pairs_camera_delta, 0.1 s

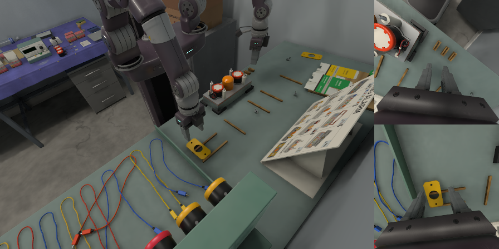R 25 28 692, 14 64 76, 74 -57 34, 57. L 333 -319 902, 13 64 75, 43 -72 54, 26. Base. Camera 618, -13 -64 -75

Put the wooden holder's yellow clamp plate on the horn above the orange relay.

R: position x=-8 y=+14 z=-3 rotation rx=-0.5 ry=-0.7 rz=+0.0 | L: position x=+0 y=+0 z=+0 | base forward=+0 left=+0 turn_left=+0.0
